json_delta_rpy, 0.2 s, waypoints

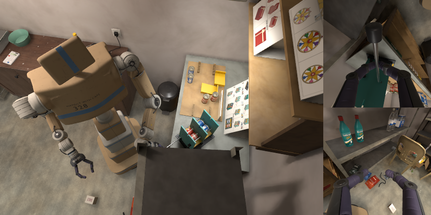R 334 -251 989, 85 11 -52, 17 -98 6, 40, tips 0 -29 146, 0 28 147. L 439 260 967, 24 54 -81, -94 -10 -34, 2, tips 0 10 145, 0 -9 146. Base. Camera 721 95 2306, -38 21 -90, 50 87 -1

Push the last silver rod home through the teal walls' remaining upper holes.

{"right": {"position": {"x": -0.1, "y": 0.0, "z": 0.0}, "grip": 0.32, "thumb": {"thumb_x": 0.0, "thumb_y": 0.6, "thumb_z": 0.1}, "index": {"index_x": 0.0, "index_y": 0.6, "index_z": -0.5}}, "left": {"position": {"x": -1.2, "y": 1.0, "z": -0.1}, "rotation": {"roll": 0.2, "pitch": 0.0, "yaw": 0.0}, "grip": 0.00, "thumb": {"thumb_x": 0.0, "thumb_y": -12.4, "thumb_z": -5.7}, "index": {"index_x": 0.0, "index_y": 18.4, "index_z": -8.9}}, "base": {"forward": -0.1, "left": -0.2, "turn_left": 0.0}}
